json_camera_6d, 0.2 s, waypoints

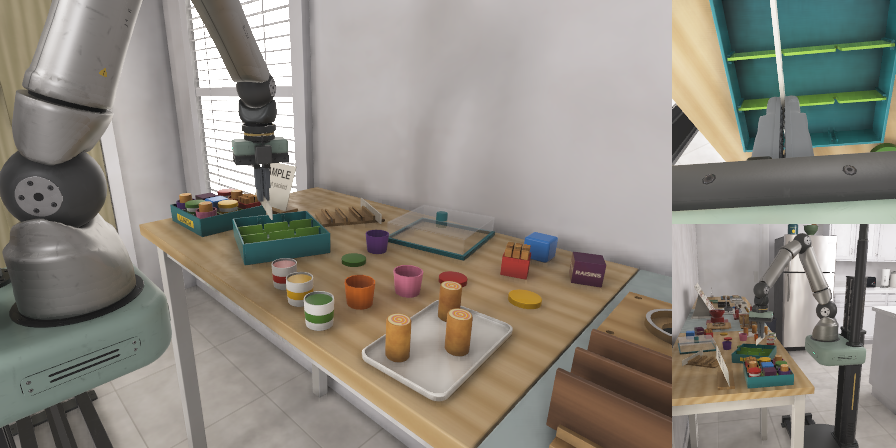R -159 -63 892, 0 94 35, 94 -12 32, 2. Base. Camera 339, -1 -95 -31
{"arm": {"position": [-0.159, -0.063, 0.892], "rotation": [-0.339, -0.332, 0.880, 0.941, -0.119, 0.317], "gripper": 0.002}, "base": [0.000, 0.000, 0.000]}

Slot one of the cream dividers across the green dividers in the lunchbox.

{"arm": {"position": [-0.159, -0.043, 0.900], "rotation": [-0.338, -0.333, 0.880, 0.941, -0.118, 0.317], "gripper": 0.000}, "base": [0.000, 0.000, 0.000]}
